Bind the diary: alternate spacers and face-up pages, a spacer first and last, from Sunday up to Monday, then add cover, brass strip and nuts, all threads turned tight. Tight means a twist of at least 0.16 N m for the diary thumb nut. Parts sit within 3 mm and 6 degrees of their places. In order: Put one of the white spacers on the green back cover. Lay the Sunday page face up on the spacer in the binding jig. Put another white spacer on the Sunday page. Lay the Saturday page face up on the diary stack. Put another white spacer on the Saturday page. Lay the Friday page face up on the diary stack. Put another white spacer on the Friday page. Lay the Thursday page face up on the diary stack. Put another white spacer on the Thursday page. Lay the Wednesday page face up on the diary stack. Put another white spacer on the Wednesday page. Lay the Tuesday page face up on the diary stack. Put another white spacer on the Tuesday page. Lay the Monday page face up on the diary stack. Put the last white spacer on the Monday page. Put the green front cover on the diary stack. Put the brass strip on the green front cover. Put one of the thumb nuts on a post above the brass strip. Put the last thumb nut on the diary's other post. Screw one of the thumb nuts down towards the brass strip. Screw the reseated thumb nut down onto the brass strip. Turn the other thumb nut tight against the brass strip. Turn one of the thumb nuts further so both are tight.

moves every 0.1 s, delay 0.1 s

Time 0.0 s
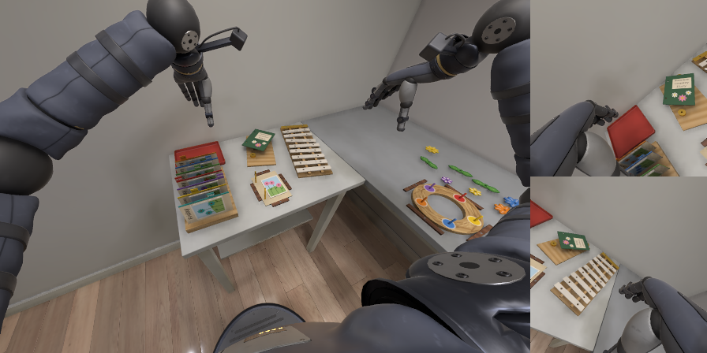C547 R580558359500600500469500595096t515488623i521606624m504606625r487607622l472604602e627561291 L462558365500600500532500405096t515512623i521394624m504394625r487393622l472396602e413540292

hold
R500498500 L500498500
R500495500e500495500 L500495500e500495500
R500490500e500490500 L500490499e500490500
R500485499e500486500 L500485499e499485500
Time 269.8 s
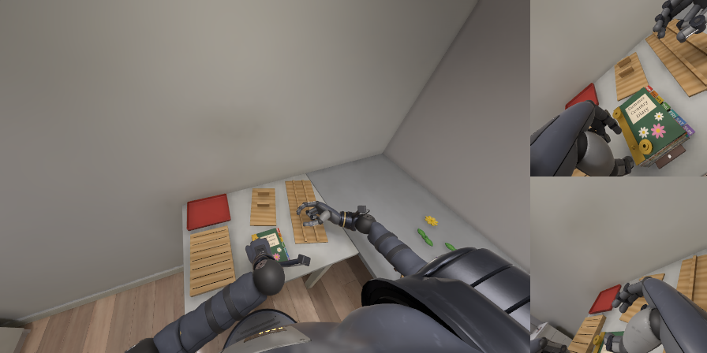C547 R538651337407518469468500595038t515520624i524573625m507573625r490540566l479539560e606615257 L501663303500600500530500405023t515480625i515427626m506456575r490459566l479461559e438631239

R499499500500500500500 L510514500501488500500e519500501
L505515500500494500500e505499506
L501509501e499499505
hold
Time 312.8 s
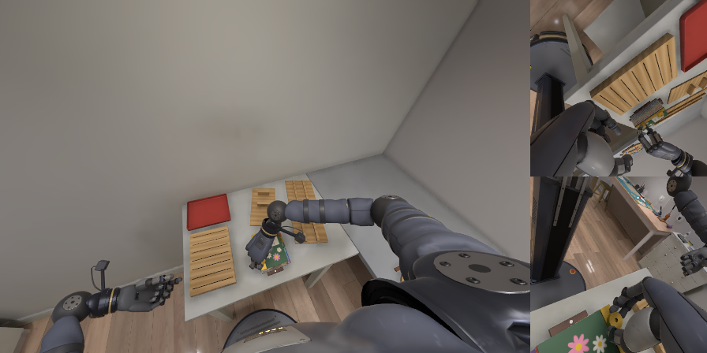C547 R499674305500600500432500427016t515531624i524561625m506563625r490543556l478542551e586601311 L431654285593483531484401494019t515477624i515429625m507457574r490460566l479461559e415625195

R500500500500537500500
R500500499500537500500
R500499499500537500500
R500500499500537500500
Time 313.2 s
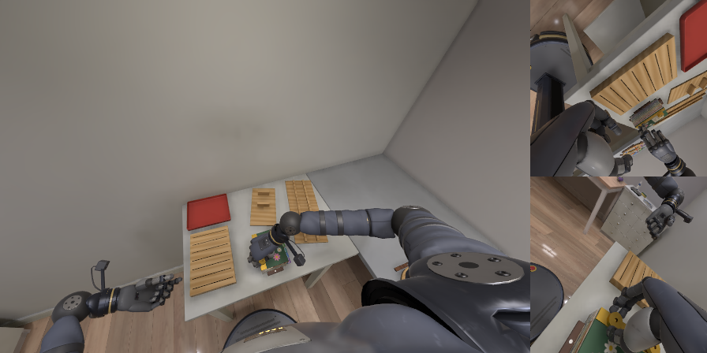C547 R499674304501600500404501473017t515530624i524561625m506563625r490543556l478542551e596602303 L431654285593483531484402494019t515477624i515429625m507457574r490460566l479461559e415625195

R499500499501537500500
R499499498501537500500
R499499499500538500500
R499500499500538500500
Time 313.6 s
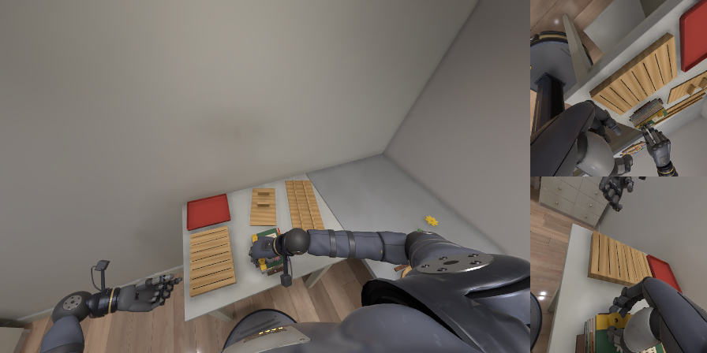C547 R499674304500600500404500527016t514531624i524561625m506563625r490543556l478542551e600611288 L431654285593483531484401494019t515477624i515429625m507457574r490460566l479461559e415625195

R500500499501538499500
R500499499501538499500
R499499499500538499500
R499500499500538499500
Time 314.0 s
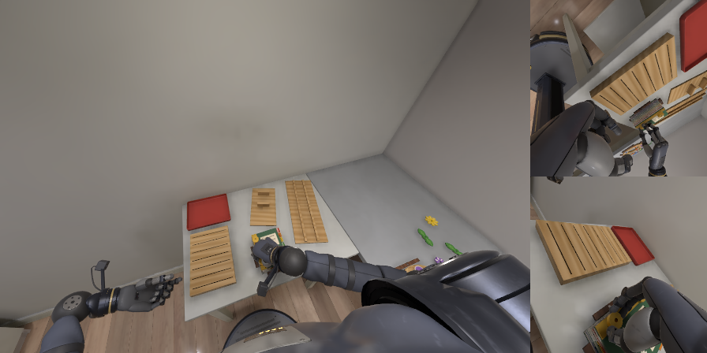C547 R499674304500600500432500574016t515531624i524562625m506563625r490543556l478542551e594622268 L431654285593483531484401494019t515477624i515429625m507457574r490460566l479461559e415625195

R499500499500538499500e462519461
R499500499500537499500
R499500499500537499500
R499500499500538499500e457510480
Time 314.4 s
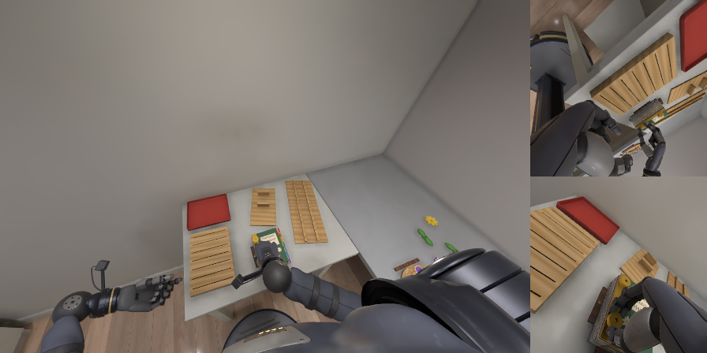C547 R499674304500600500481500598016t515531624i524561625m506563625r490543556l478542551e580630251 L431654285593483531484401494019t515477624i515429625m507457574r490460566l479461559e415625195

R499500499500537499500e460507492
R499499499500536500500
R499499499500531500500e463503490
R499499499499523499500
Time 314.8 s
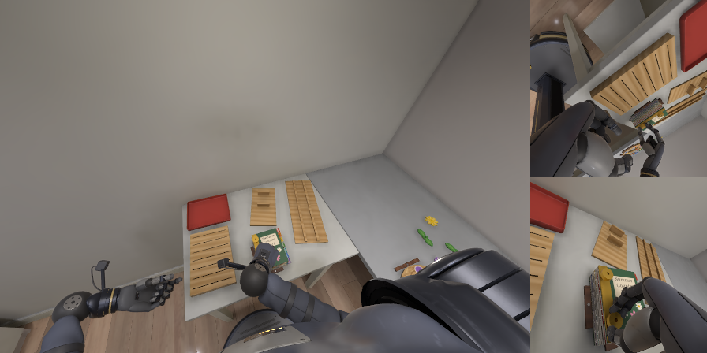C547 R499674304500600501535500594016t515531624i524561625m506563625r490543556l478542551e562633244 L431654285593483531484401494019t515477624i515429625m507457574r490460566l479461559e416625195

R499499499499513499500t501511497i499494498m500495498
R499499499500505500500t500499500i500499500m500499500
Rt500498500i500501500m500501500
R500499499500500500500t500498500i500503500m500503500
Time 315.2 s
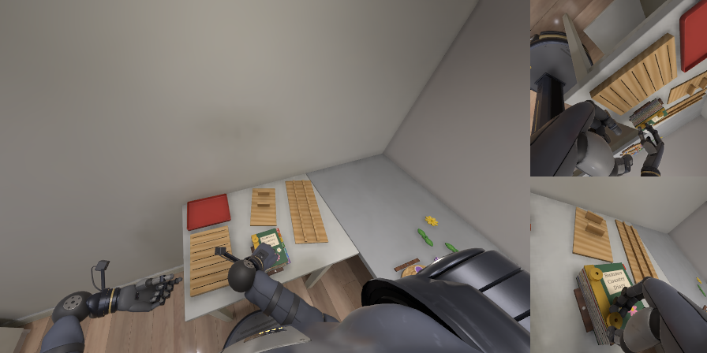C547 R499674304500600500555500583018t514530625i525562626m506564625r490543556l478542551e554634242 L431654285593483531484402494019t515477624i515429625m507457574r490460566l479461559e416625195

Rt500497500i500504500m500504500
Rt500493500i500508500m500508500r500499502l500499501
Ri499508500m500506500r500497504l501497503
Ri499505500r500499505l500499504
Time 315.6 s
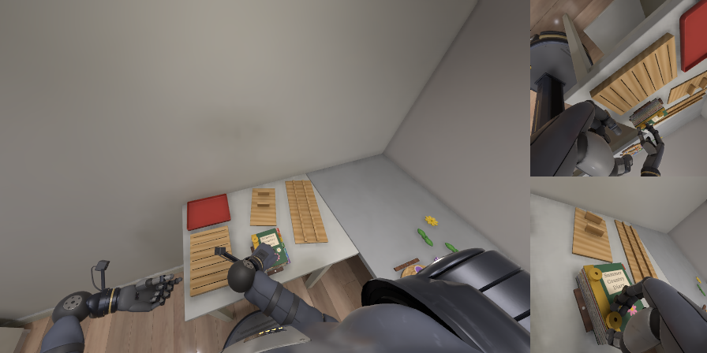C547 R498674304500600500555500583028t514525625i525568626m506569626r490543556l478541551e554634242 L431654285593483531484402494019t515477624i515429625m507457574r490460566l479461559e416625195

Rr500499503l501499503
Rr500500502l500501504
Rr500500502l501499504
Rr500500502l501499504
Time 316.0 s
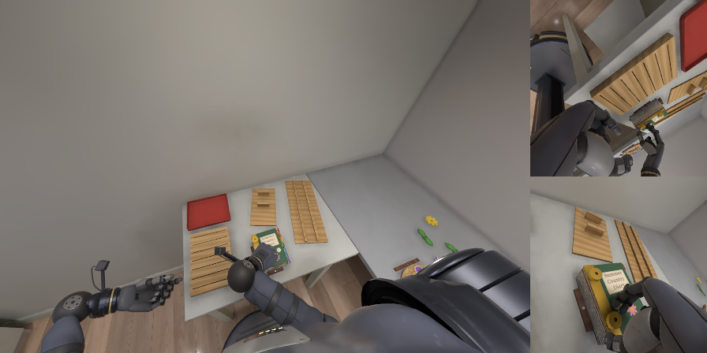C547 R498674304500600500555500583036t514521625i524573626m506572626r490541561l478540556e554634242 L431654285593483531484401494019t515477624i515429625m507457574r490460566l479461559e415625195

Rt501500500r500500502
Rr500500502l500500501
Rr500500502
R501498500500496500500
R500495500500488500500r500499501
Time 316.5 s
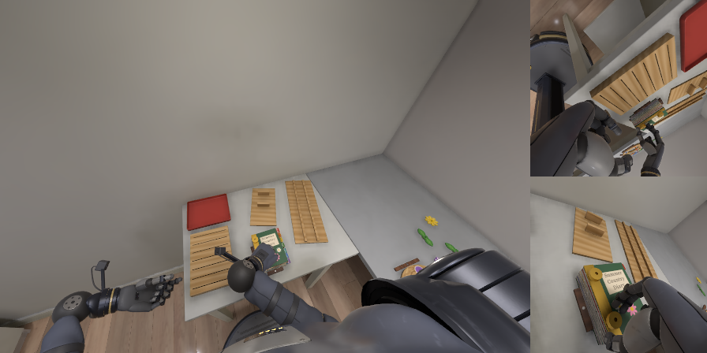C547 R498674304500600500555500583036t515521625i524573626m506572626r490541565l479539559e554634242 L431654285593483531484401494019t515477624i515429625m507457574r490460566l479461559e415625195

R500492500500477500500r500499501
R501491500500465500500e542498517
R501493500500457500500e552494525
R501497501499454500500e555489532
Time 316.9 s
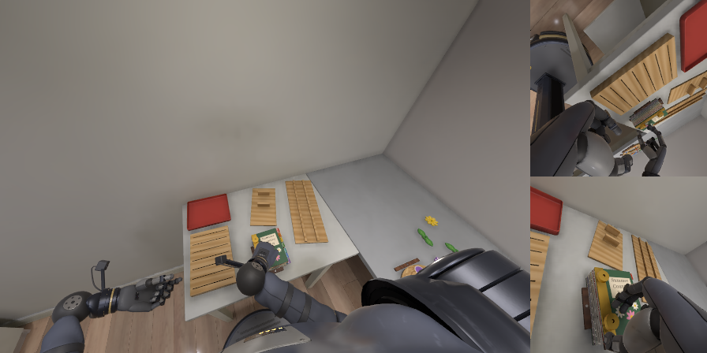C547 R498671304501600500526500597036t515521625i524573626m506572626r490540566l479539559e565633246 L431654285593483531484402494019t515477624i515429625m507457574r490460566l479461559e416625195

R500499501499453501500
R500500501499452501500
R500500500500452501500e546473550
R500500500500452501500
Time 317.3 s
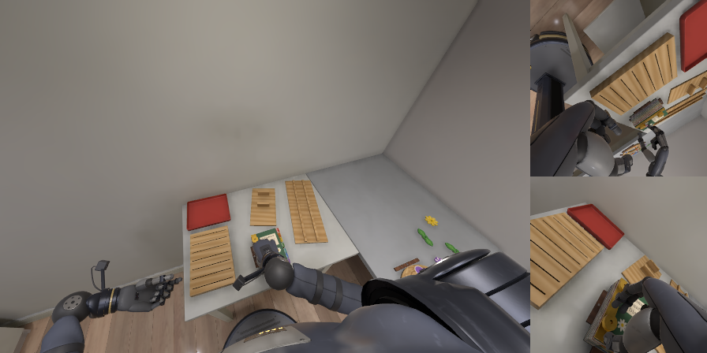C547 R498670304501600500458500591036t515521625i524573626m506572626r490540566l479539559e587627261 L431654285593483531484401494019t515477624i515429625m507457574r490460566l479461559e415625195

R500500501499452500500
R500500501499452500500
R500499501499452501500
R501500501499452501500
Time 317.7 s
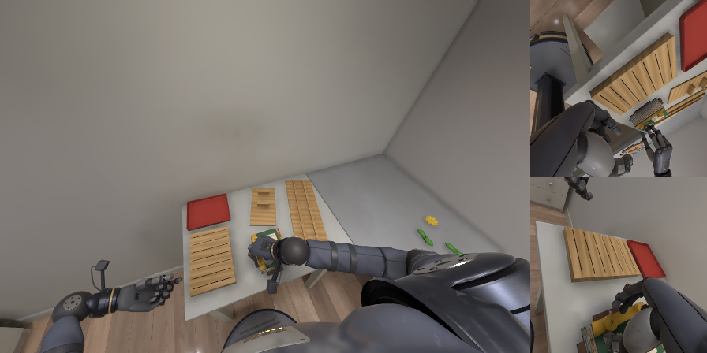C547 R498670304501600501409501541036t515521625i524573626m506572626r490540566l479539559e599613284 L431654285593483531484401494019t515477624i515429625m507457574r490460566l479461559e415625195

R500500502499452500500
R500499503499453500500
R499499502499454500500e476485533
R499500501499453500500
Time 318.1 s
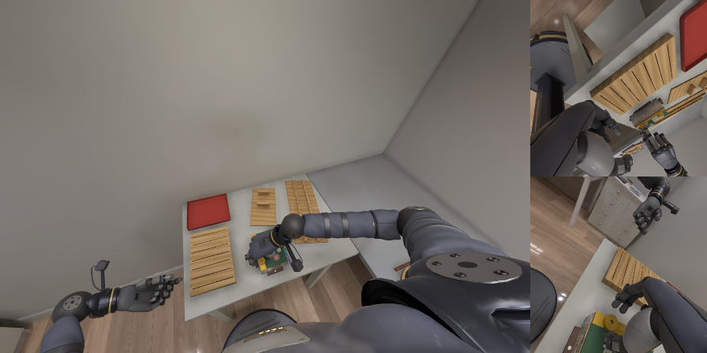C547 R499670304501600501404501472036t515521625i524573626m506572626r490540566l479539559e596600305 L431654285593483531484401494019t515477624i515429625m507457574r490460566l479461559e415625195

R499499500499452500500
R499499501499451500500
R499500501499451500500
R499500500499452500500
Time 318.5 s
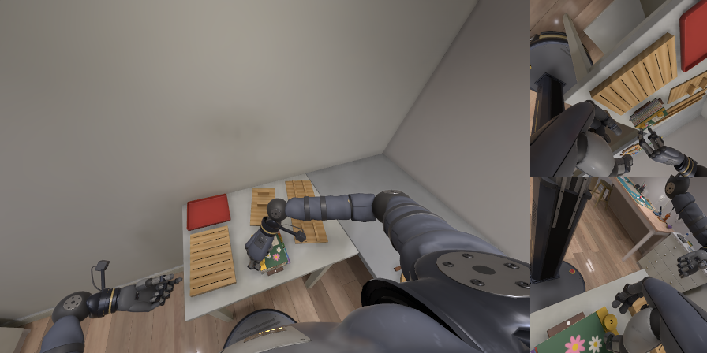C547 R499670305500600501445501417036t515521625i524573626m506572626r490540566l479539559e583598315 L431654285593483531484401494019t515477624i515429625m507457574r490460566l479461559e415625195

R500500500500452499500
R500499500500451499500
R500500501500451499500e457493512
R499500501500452500500
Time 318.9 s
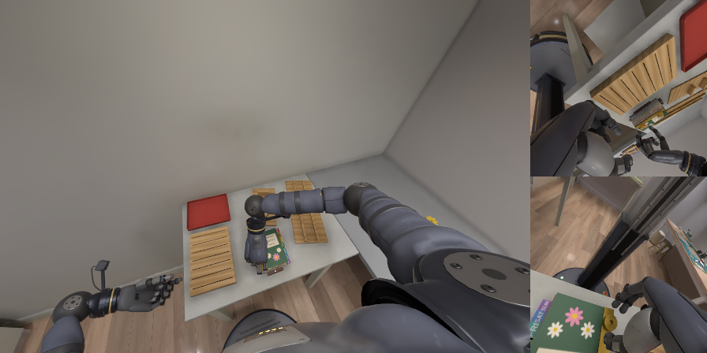C547 R499670304500600500513500401036t515521625i524573626m506572626r490540566l479539559e565598321 L431654285593483531484401494019t515477624i515429625m507457574r490460566l479461559e415625195

R499501501500457500500
R500503500500464499500
R500505500501475499500
R500509500501487500500
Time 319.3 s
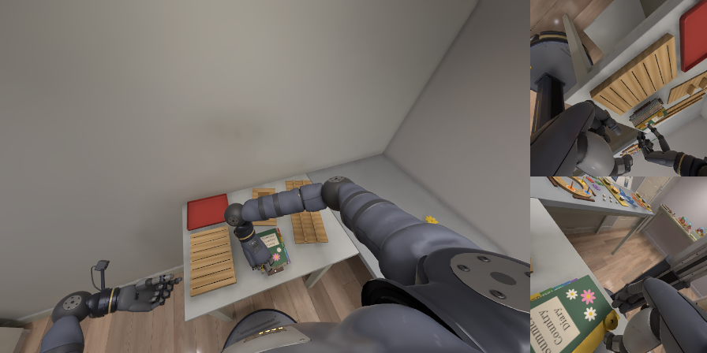C547 R499670305500600500569499428036t515521625i524573626m506572626r490540566l479539559e551595323 L431654285593483531484402494019t515477624i515429625m507457574r490460566l479461559e416625195

R500510500500496500500
hold
hold
hold
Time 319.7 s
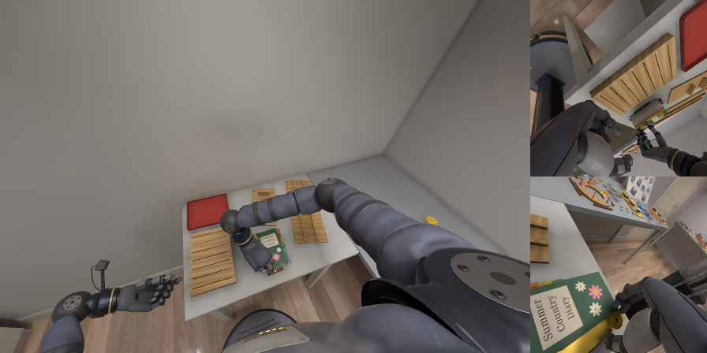C547 R498674305501600500577499436036t515521625i524573626m506572626r490540566l479539559e548596323 L431654285593483531484401494019t515477624i515429625m507457574r490460566l479461559e415625195

Rt500508500i500491500m500492500
Rt500513500i500486500m500488500
Rt500512500i500490500m500488500
Rt500505499m500497499
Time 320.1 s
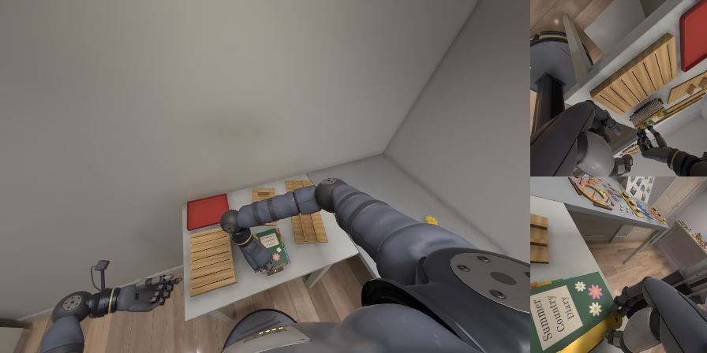C547 R498673305501600500577499436020t515529625i524564626m506564626r490540566l479539559e548596323 L431654285593483531484401494019t515477624i515429625m507457574r490460566l479461559e415625195

R500500500t501507498i499494498m500497498
Rt501514495i498491497m500493496r500500497l501500498
Rt501515495i498491497
Rt502517495i498489497m500491497r500500497l501500497
R500500500500503500500r500500497
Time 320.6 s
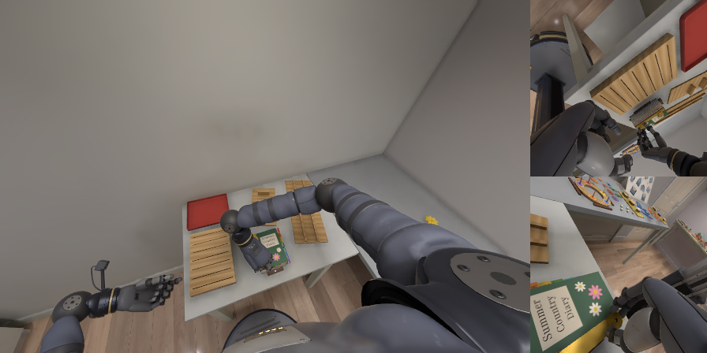C547 R499674305501600500577500436018t515530624i524562626m506563625r490540564l479539558e548596323 L431654285593483531484401494019t515477624i515429625m507457574r490460566l479461559e415625195

R500500500500509500500t502517495r500500497l501500497
R500500500500517500500i498489496m499491496r500500497
R500500500500526500500t502518494r500500497l500500498e517501499
R500500500500532501500t503519494r500501497l500500498
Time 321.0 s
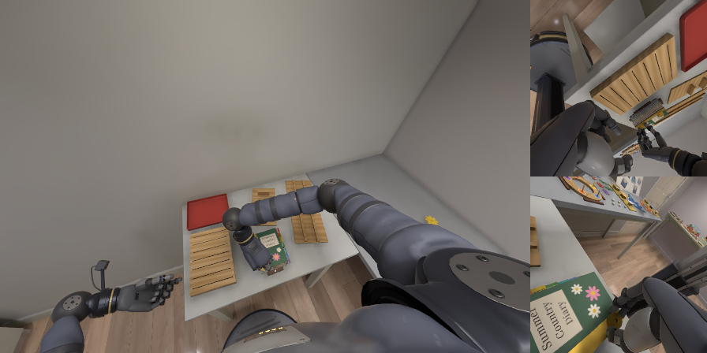C547 R499674305501600500568499427017t515530624i525562626m506563626r490540560l480539555e550597322 L431654285593483531484401494019t515477624i515429625m507457574r490460566l479461559e415625195

R501500500500536501500l500501498
R501499500500537500500
R501500500500537500500t502520493i497489496m500491496r499501499l500501499
R500500500501537500500t503522493i497488496m500490496l500501499
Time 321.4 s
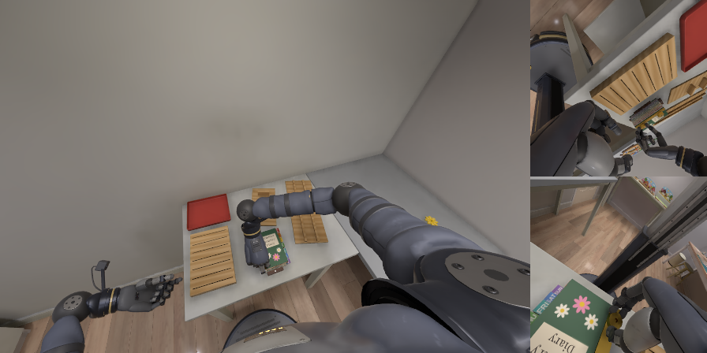C547 R499674305501600500523500403017t515530624i525561626m506562625r491540557l479540552e561599321 L431654285593483531484401494019t515477624i515429625m507457574r490460566l479461559e415625195

R501499500501537500500m500489496r500501499e533501492
R501499500500537500500r500502499l500501499
R501500500500537501500i497487496
R500500499500537501500
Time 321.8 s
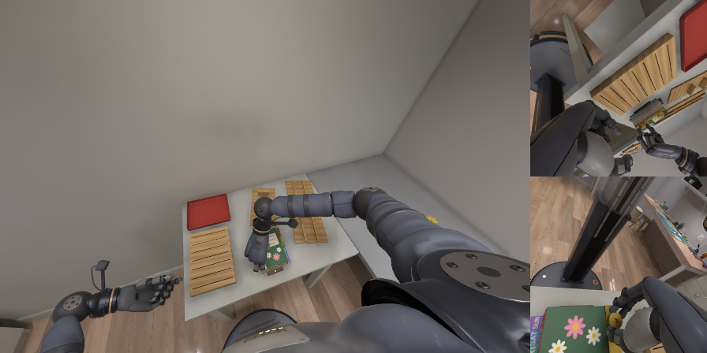C547 R499674305501600500469500405016t515530624i524561626m506562625r490542556l478541551e575600317 L431654285593483531484402494019t515477624i515429625m507457574r490460566l479461559e415625195

R501500499500537500500
R501500499500537500500
R501500499501537500500e527497486
R500500499501536500500
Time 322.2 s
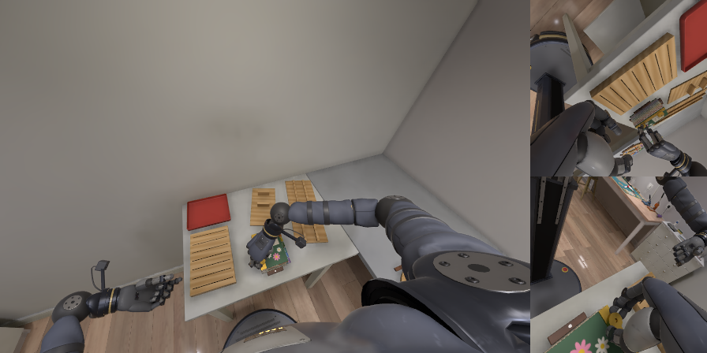C547 R499674305501600500423500436017t516530624i524561626m506562626r490543556l478541551e588601310 L431654285593483531484402494019t515477624i515429625m507457574r490460566l479461559e415625195

R500500499500536500500
R500500499500537500500
R500500498500538500500
R500500498500537500500t501522492
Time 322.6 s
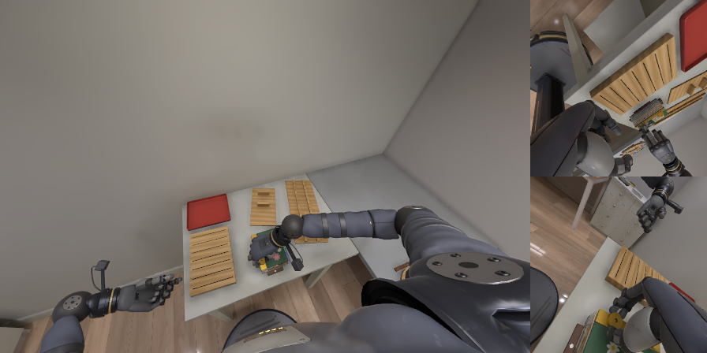C547 R499674304501600500401501485017t516530625i524561626m506562625r490543556l478541551e597602302 L431654285593483531484401494019t515477624i515429625m507457574r490460566l479461559e415625195

R500500498501537500500
R499500499501538500500
R499500499500538499500
R500500499500538499500
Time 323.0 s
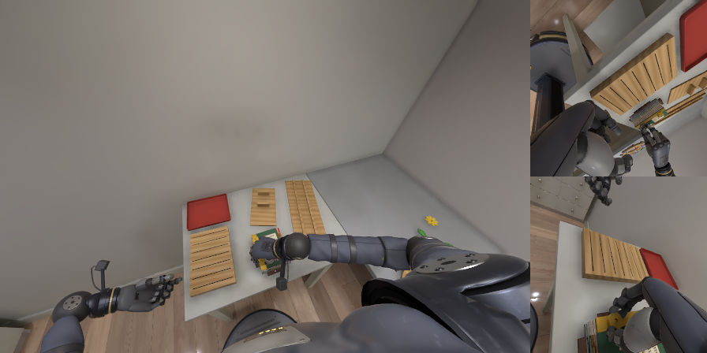C547 R499674304500600500408500538017t515530624i524561626m506562626r490543556l478541551e600612285 L431654285593483531484401494019t515477624i515429625m507457574r490460566l479461559e415625195

R500500500501538499500
R500500499501538499500
R499499499500538499500
R499500499500538499500
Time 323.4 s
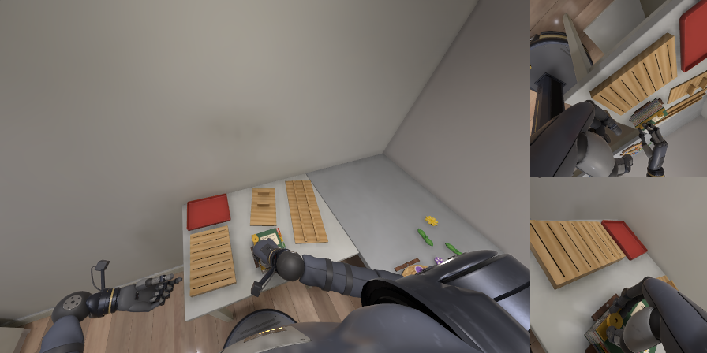C547 R499674304500600500442500581016t515530624i524561626m506562626r490543556l478541551e592624266 L431654285593483531484401494019t515477624i515429625m507457574r490460566l479461559e415625195

R499500499500538499500
R500500499500537499500
R499499499500537499500e456510474
R499500499500537499500
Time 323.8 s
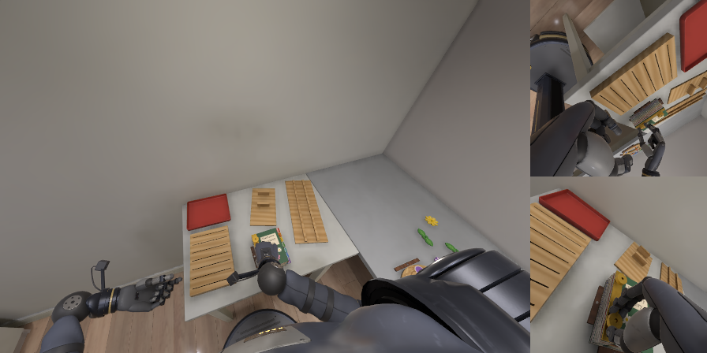C547 R499674304500600500493500600016t515530624i524561626m506562626r490543556l478541551e576631249 L431654285593483531484401494019t515477624i515429625m507457574r490460566l479461559e415625195

R499500499500536500500
R499499499499531500500
R499499499499523500500
R499499498500515499500t501512497i499493498m500494498
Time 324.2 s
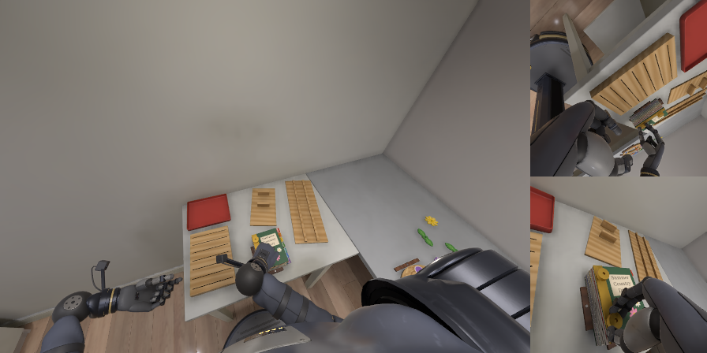C547 R499674304500600500543500590016t515530624i524561626m506562626r490543556l478541551e558633241 L431654285593483531484401494019t515477624i515429625m507457574r490460566l479461559e416625195

R500499498500507499500t500501500i500499500m500499500
Rt500499500i500501500m500501500
R500500499t500498500i499502500m500502500
Rt500497499i499503499m500503499
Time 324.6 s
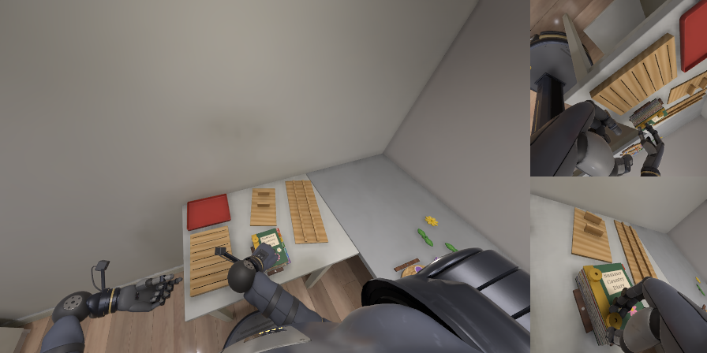C547 R499674304501600501555499583020t515529625i525563627m506564626r490543556l478541551e553633239 L431654285593483531484401494019t515477624i515429625m507457574r490460566l479461559e416625195

Rt500494500i500508499m500506499r500499502l500499501
Rt500493500i499510499m500508499r500499504l500499503
Ri500507499m500506500r500499503
Rt500498500i500502500m501502500r500499506l501499505
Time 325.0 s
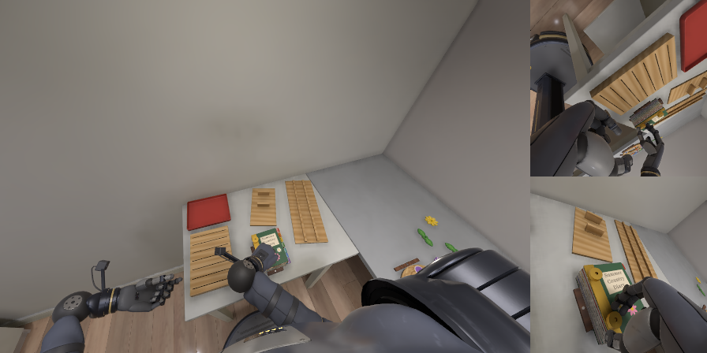C547 R498674304501600500555499583032t515523624i524571626m506570625r490542558l478540552e553633240 L431654285593483531484402494019t515477624i515429625m507457574r490460566l479461559e416625195

Ri500499500
Rr500499505l500500503
Ri500499500r500500502l500500502
Rr500500502l500500502
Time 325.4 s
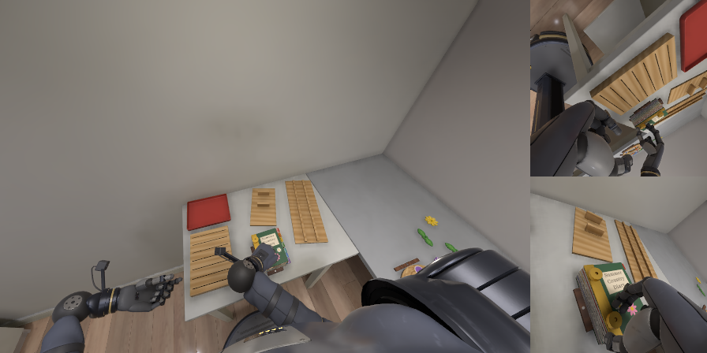C547 R498674304501600500555499583037t515521624i524573625m507572625r490540564l479540557e553633240 L431654285593483531484401494019t515477624i515429625m507457574r490460566l479461559e415625195

hold
hold
R500496500500492500500e511501506
R500491500500482500500
R500489503500470500500
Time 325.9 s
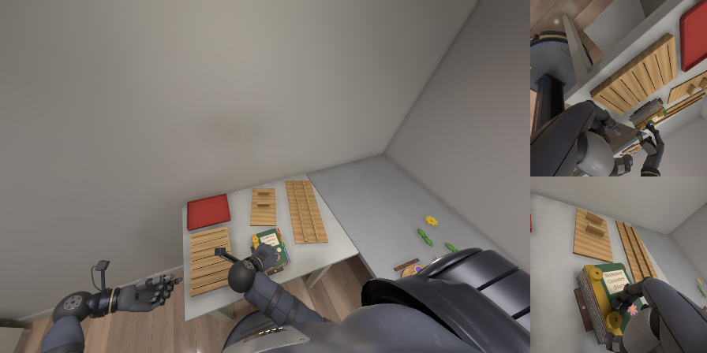C547 R498673304501600500551499586036t515521624i524573625m507572625r490540566l478540559e554634241 L431654285593483531484402494019t515477624i515429625m507457574r490460566l479461559e416625195

R499491506499460501500
R498493508499455501500e550494533
R497495509500453500500e551489542
R496497511500451500500e549484548
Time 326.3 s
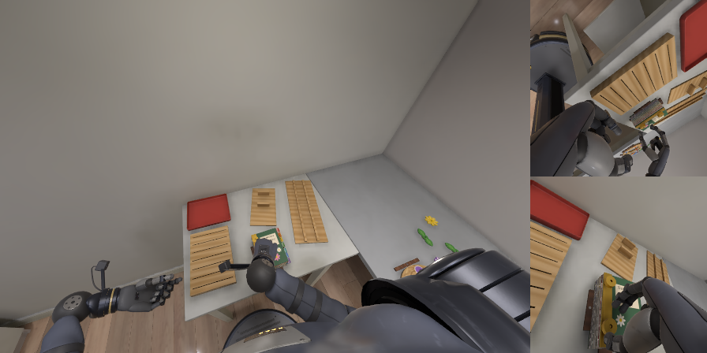C547 R498669306501600500500500600036t515521624i524573625m507572625r490540566l478540559e571632250 L431654285593483531484402494019t515477624i515429625m507457574r490460566l479461559e415625196

R496498511499451501500e545478553
R496498510499452501500e539472557
R497498510499452501500
R497498511499451501500
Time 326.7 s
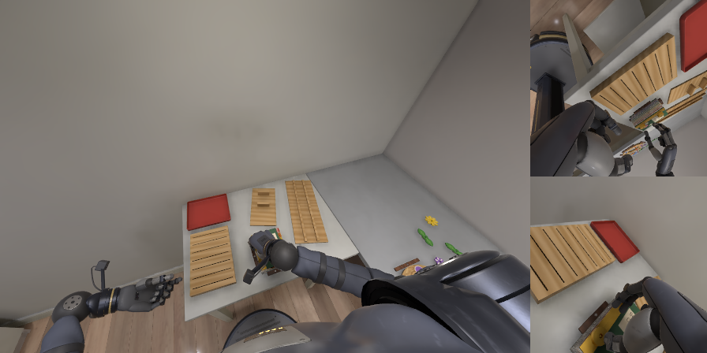C547 R496668310501600500434501575036t515521624i524573625m507572625r490540566l478540559e590624272 L431654285593483531484401494019t515477624i515429625m507457574r490460566l479461559e415625195

R497498512499451501500
R497499512499453501500
R497500512499454501500
R496500511499454500500e481480539
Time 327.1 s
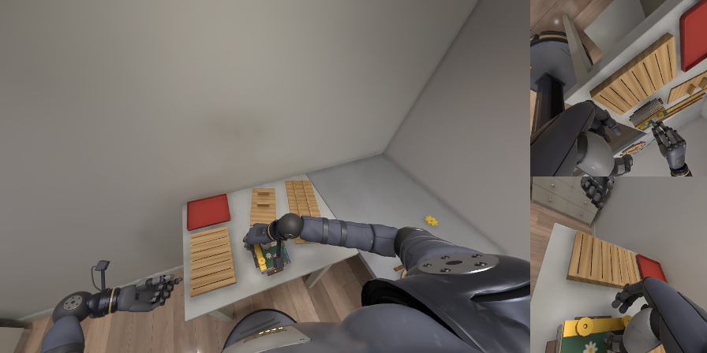C547 R495668314501600500401501514036t515521624i524573625m507572625r490540566l478540559e595609296 L431654285593483531484401494019t515477624i515429625m507457574r490460566l479461559e415625195

R496499511499454500500
R495500510499453501500
R495500511499452501500
R495501510499451500500
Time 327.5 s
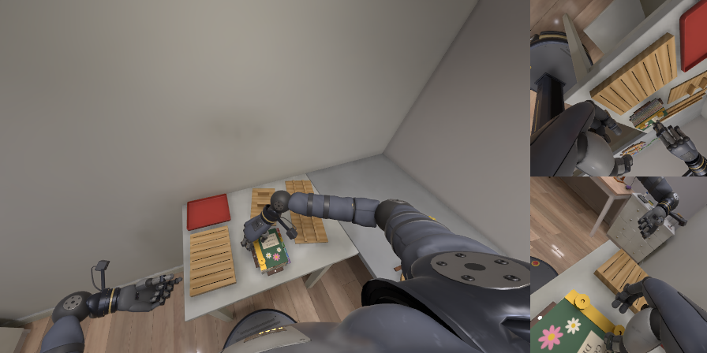C547 R493668319501600500414501448036t515521624i524573625m507572625r490540566l478540559e585602311 L431654285593483531484401494019t515477624i515429625m507457574r490460566l479461559e415625195

R496501510500451500500
R496502510500451500500
R497502508500451500500
R498503506500451500500
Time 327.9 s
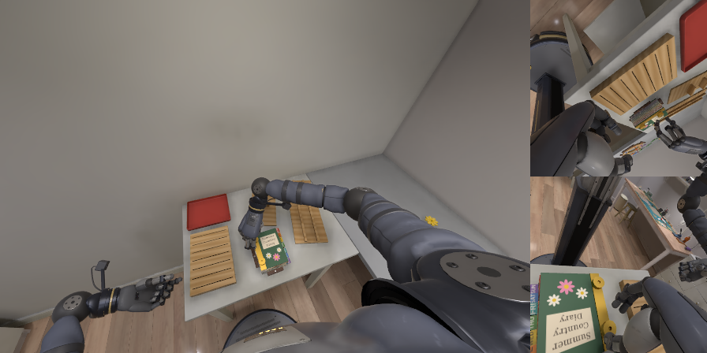C547 R492669323500600500470500405036t515521624i524573625m507572625r490540566l478540559e565600319 L431654285593483531484401494019t515477624i515429625m507457574r490460566l479461559e416625195

R499503503500452500500
R499503501500459499500e466491504
R500504501501467499500
R500507501501479500500
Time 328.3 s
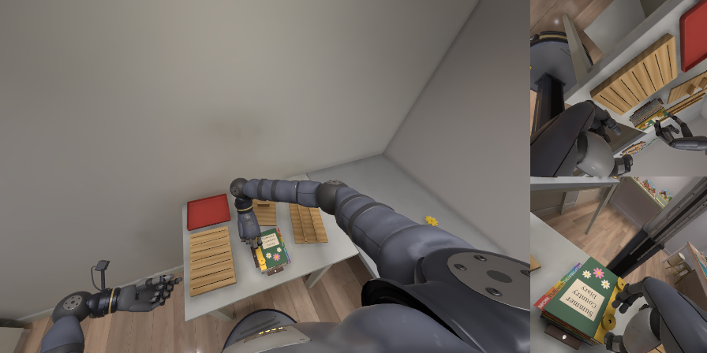C547 R491670325500600499537499407036t515521624i524573625m507572625r490540566l478540559e547597322 L431654285593483531484401494019t515477624i515429625m507457574r490460566l479461559e416625195

R501510500500491500500
R501508500
hold
hold
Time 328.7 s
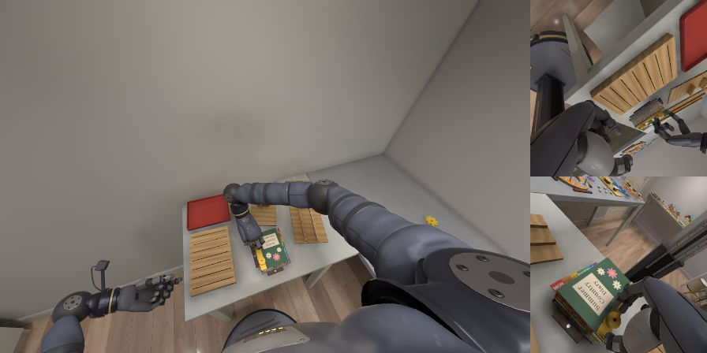C547 R491673325501600500554500416036t515521624i524573625m507572625r490540566l478540559e542597321 L431654285593483531484401494019t515477624i515429625m507457574r490460566l479461559e416625195

hold
Rt500507500i500493500m500493500
Rt500512500i500488500m500488500
Rt500512500i500487500m500488500
Rt500504499i499498499m500498499
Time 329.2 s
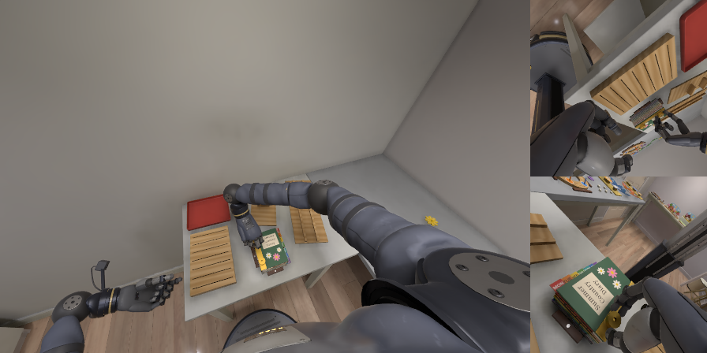C547 R491673325501600500554500416020t515529625i524564626m507564626r490540566l478540559e542597321 L431654285593483531484401494019t515477624i515429625m507457574r490460566l479461559e415625195

Rt501510497i499496498m499497497r500500498l501500499
R500501500t502518494i498493497m499493496r500500497l501500497
R500500500500502500500t503520493i498490497m499491496r500500497
R500500499500508500500t503520493i498489496m500490496r500500497l500500498
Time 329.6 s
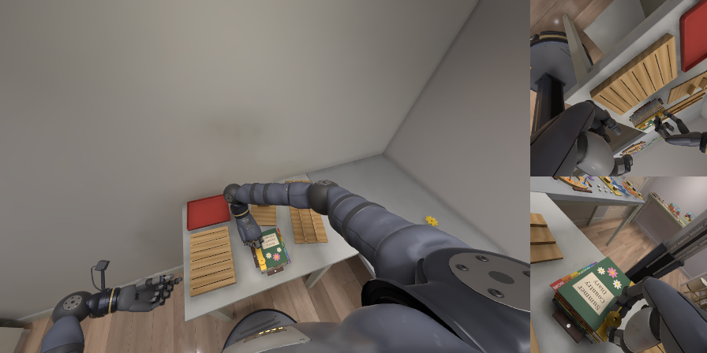C547 R491673325501600500554500416018t515531624i524564625m506563625r490540564l479540557e543597321 L431654285593483531484401494019t515477624i515429625m507457574r490460566l479461559e416625195

R500500499500517500500r500500497l500500498
R501500500500526500500t501514496i499491498m500493498r500500497l500500498
R501500500500532500500t501513496i499492498m500495498r500500497l501501498
R501500500500536500500t501516495i499491498m499493498r500500497l500501498e529504498
